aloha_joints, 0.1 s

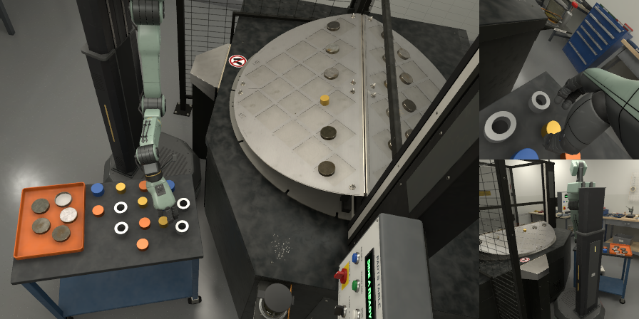R joints 63 14 99 14 -78 -20, 398 -477 817, 1 1 -100, 75 -66 0, 62, tips 20 16 149, 31 96 150, 8 96 150, -13 48 79. Torso joints 624. Base. Camera 842 -1142 2292, -15 56 -81, 92 39 9
[1.098, 0.237, 1.721, 0.238, -1.354, -0.346, 0.54, 0.020, 0.016, 0.149, 0.031, 0.096, 0.150, 0.008, 0.096, 0.150, -0.013, 0.048, 0.079, 0.624, 0.000, 0.000, 0.000]

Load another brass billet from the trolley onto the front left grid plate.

[1.123, 0.259, 1.674, 0.218, -1.323, -0.351, 0.53, 0.020, 0.016, 0.149, 0.030, 0.097, 0.150, 0.008, 0.096, 0.150, -0.013, 0.048, 0.079, 0.624, 0.000, 0.000, 0.000]
